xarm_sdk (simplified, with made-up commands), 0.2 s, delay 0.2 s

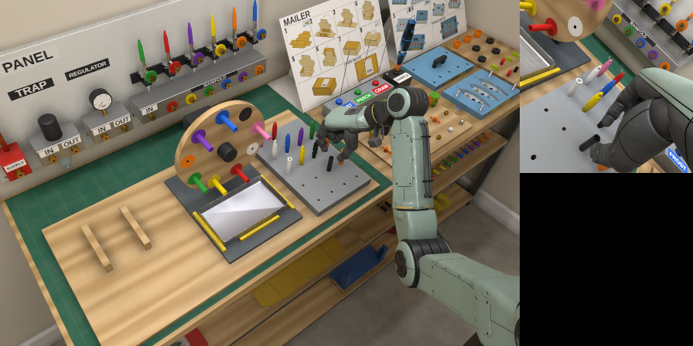R -5 -644 909, 4 -6 -100, 49 -87 7, 16, tips 19 31 149, 20 81 150, 8 52 90, -13 49 80. Base. Camera 517 27 1732, -28 -61 -74, -92 39 3
arm.set_servo_cartesian([-4.6, -644.4, 909.1, 176.1, -0.2, 29.3])
arm.set_gripper_position(119)
arm.move_thumb(19.3, 31.5, 148.6)
arm.move_index(20.3, 80.9, 150.2)
arm.move_middle(8.3, 52.4, 89.8)
arm.move_ring(-13.3, 48.6, 79.9)
base.move(0.0, 0.0, 0.0)

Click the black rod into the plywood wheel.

arm.set_servo_cartesian([-4.6, -643.4, 898.9, 176.3, 0.1, 29.4])
arm.set_gripper_position(100)
arm.move_thumb(19.3, 33.5, 148.6)
arm.move_index(20.3, 77.9, 150.2)
arm.move_middle(8.3, 52.4, 89.9)
arm.move_ring(-13.3, 48.6, 80.0)
